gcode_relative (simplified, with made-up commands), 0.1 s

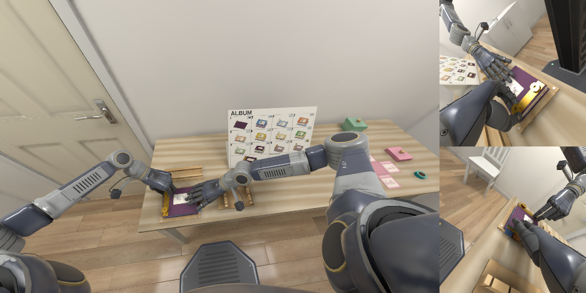R 342 -1 14, 1 5 -100, 1 100 5, 30, tips 56 104 75, 27 143 97, 5 154 101, -18 145 97, -40 123 85. L 389 191 49, 0 0 -100, 27 96 0, 14, tips 18 -31 124, 24 -62 125, 6 -58 125, -10 -40 59, -21 -40 53. Base. Camera 109 -9 675, 63 -8 -77, -13 -99 0

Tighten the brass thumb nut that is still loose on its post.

T1 G91 G1 X0.0 Y0.0 Z0.0 A0.0 B0.0 C0.0 S14.6
T2 G91 G1 X0.0 Y0.0 Z0.0 A-0.1 B0.0 C-4.7 S0.3
